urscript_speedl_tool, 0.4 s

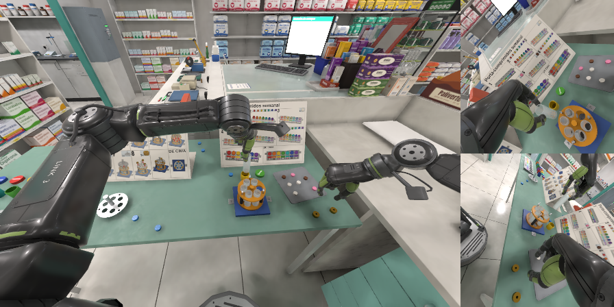R 323 431 290, 0 100 0, -94 0 35, 18, tips 15 24 124, 15 70 125, 6 43 74, -10 41 66, -22 39 60. L 57 344 392, 0 100 0, -33 0 -94, 11, tips 15 -28 124, 15 -63 125, 7 -45 63, -10 -43 55, -22 -42 51. Base. Camera 552, 0 65 76, 100 0 0

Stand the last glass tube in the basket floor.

speedl(in_tool([0.000, -0.001, 0.000, 0.00, 0.00, 0.00]), a=5) # right
rq_move(207) # right
set_thumb([0.000, 0.000, 0.000]) # right
set_index([0.000, 0.000, 0.000]) # right
set_middle([0.000, 0.000, 0.000]) # right
set_ring([0.000, 0.000, 0.000]) # right
set_little([0.000, 0.000, 0.000]) # right
speedl(in_tool([0.131, 0.052, 0.054, 0.00, 0.01, 0.24]), a=5) # left
rq_move(255) # left
set_thumb([0.000, 0.000, 0.000]) # left
set_index([0.000, 0.000, 0.000]) # left
set_middle([0.000, 0.000, 0.000]) # left
set_ring([0.000, 0.000, 0.000]) # left
set_little([0.000, 0.000, 0.000]) # left
set_base([0.000, 0.000, 0.000])
